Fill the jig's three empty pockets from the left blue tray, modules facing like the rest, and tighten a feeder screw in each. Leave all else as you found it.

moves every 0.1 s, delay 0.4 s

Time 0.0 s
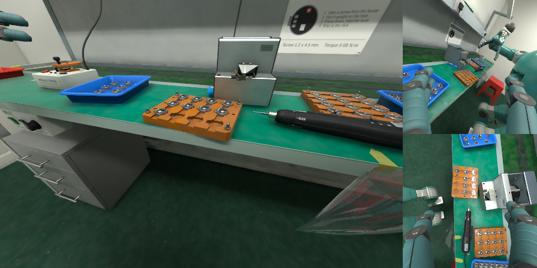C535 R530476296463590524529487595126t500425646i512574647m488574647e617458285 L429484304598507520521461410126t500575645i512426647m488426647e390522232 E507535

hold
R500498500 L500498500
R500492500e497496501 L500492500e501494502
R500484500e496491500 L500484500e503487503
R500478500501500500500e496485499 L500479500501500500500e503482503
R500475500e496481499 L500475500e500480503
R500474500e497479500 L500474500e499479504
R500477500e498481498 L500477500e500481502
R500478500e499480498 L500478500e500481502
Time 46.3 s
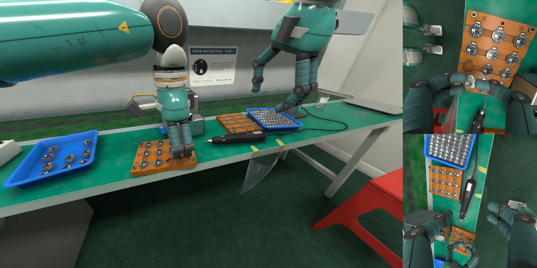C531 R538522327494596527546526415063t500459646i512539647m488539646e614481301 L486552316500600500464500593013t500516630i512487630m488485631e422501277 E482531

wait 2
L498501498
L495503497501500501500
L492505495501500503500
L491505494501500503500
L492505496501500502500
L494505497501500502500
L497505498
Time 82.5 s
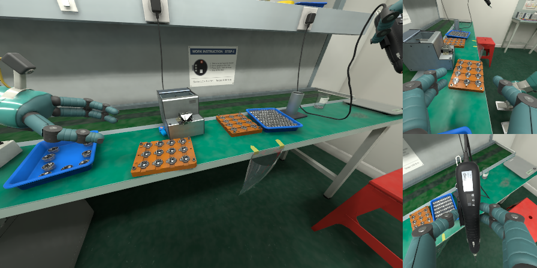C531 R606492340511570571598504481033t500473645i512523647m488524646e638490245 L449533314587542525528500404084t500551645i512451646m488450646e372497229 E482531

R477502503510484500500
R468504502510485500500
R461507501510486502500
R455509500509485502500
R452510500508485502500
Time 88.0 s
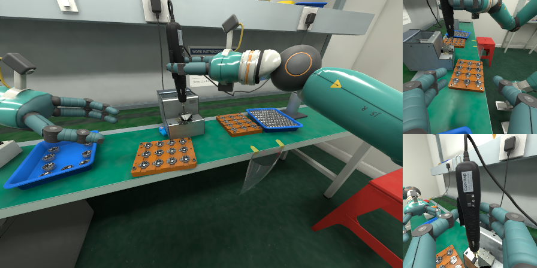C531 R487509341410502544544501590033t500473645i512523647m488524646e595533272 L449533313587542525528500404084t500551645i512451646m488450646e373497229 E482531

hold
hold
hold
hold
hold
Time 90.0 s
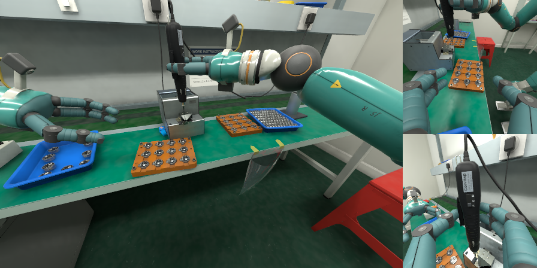C531 R487509341410502544544501590033t500473645i512523647m488524646e595533272 L449533313587542525528500404084t500551645i512451646m488450646e373497229 E482531

hold
hold
hold
hold
hold
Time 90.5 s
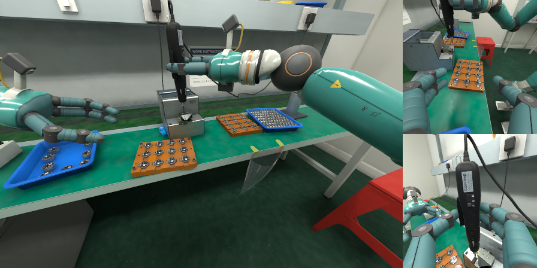C531 R487509341410502544544501590033t500473645i512523647m488524646e595533272 L449533313587542525528500404084t500551645i512451646m488450646e373497229 E482531

hold
hold
hold
hold
R502505502499500502500
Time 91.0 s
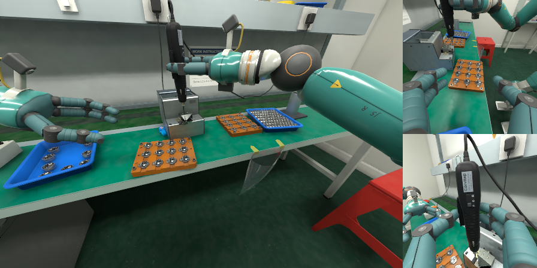C531 R487509341410502544544501590033t500473645i512523647m488524646e595533272 L449533313587542525528500404084t500551645i512451646m488450646e373497229 E482531

R505511504498500504500
R506511505499500504500
R505508504499500503500
R503505502
hold
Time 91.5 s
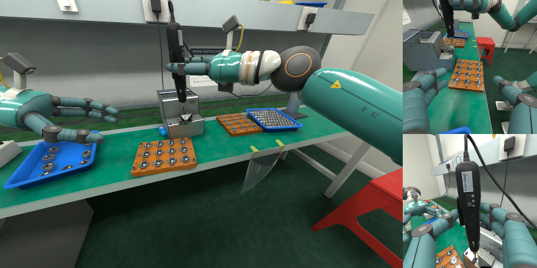C531 R488511341410501544544503590033t500473645i512523647m488524646e597532271 L449533313587542525528500404084t500551645i512451646m488450646e373497229 E482531

hold
Ri500491497m500492498
hold
hold
hold
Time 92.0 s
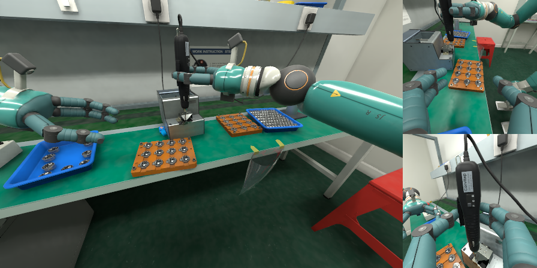C531 R490514343410498544544506590033t500473645i512523647m488524646e601530272 L449533313587542525528500404084t500551645i512451646m488450646e373497229 E482531

hold
hold
hold
hold
hold
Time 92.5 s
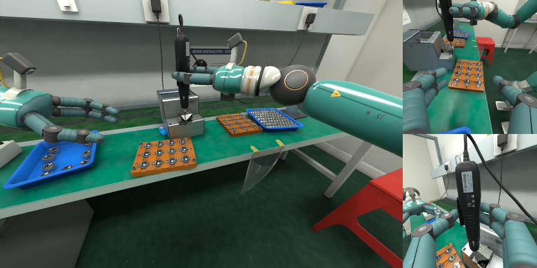C531 R490514343410498544544506590033t500473645i512523646m488524646e601530272 L449533313587542525528500404084t500551645i512451646m488450646e373497229 E482531

hold
hold
hold
hold
hold
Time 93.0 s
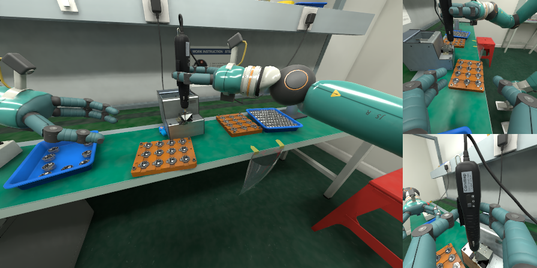C531 R490514343410498544544506590033t500473645i512523646m488524646e601530272 L449533313587542525528500404084t500551645i512451646m488450646e373497229 E482531

R502501500
R503503500
R502503500
R500502500
hold
hold
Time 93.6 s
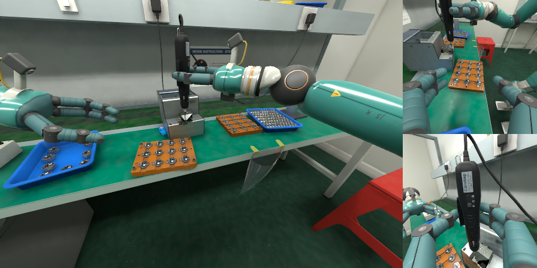C531 R490514343410498544544506590033t500473645i512523646m488524646e602529273 L449533313587542525528500404084t500551645i512451646m488450646e373497229 E482531

hold
R500495499
R498491496500499500500
R493490486500494500500
R488493474500489500500e512484514
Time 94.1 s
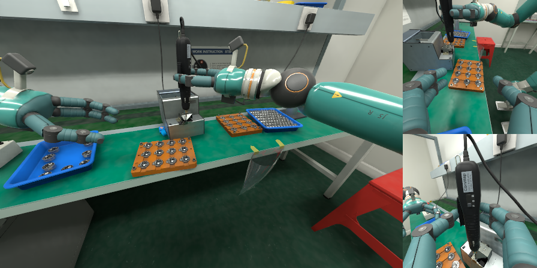C531 R490515343410498544544506590033t500473645i512523646m488524646e602528273 L449533313587542525528500404084t500551645i512451646m488450646e373497229 E482531

R485498466501487500500e512484513
R484505463500488500500
R483512462500492500500
R483517463
R486518469
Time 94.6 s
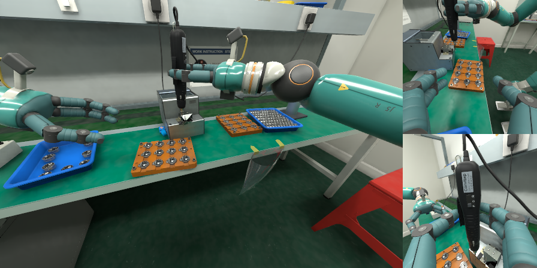C531 R487512334406498533533506594033t500473645i512523646m488524646e605524277 L449533313587542525528500404084t500551645i512451646m488450646e373497229 E482531

R490516477
R494513487500499500500
R498509495
hold
hold
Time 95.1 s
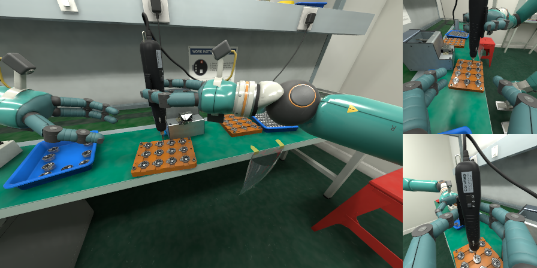C531 R478520316403498525524506597033t500473645i512523646m488524646e601531268 L449533313587542525528500404084t500551645i512451646m488450646e373497229 E482531

hold
R500500500
hold
hold
hold
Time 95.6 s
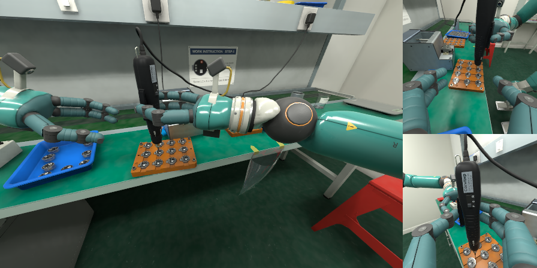C531 R477523313403498524524506597033t500473645i512523646m488524646e602530269 L449533313587542525528500404084t500551645i512451646m488450646e372497229 E482531

hold
hold
hold
hold
hold
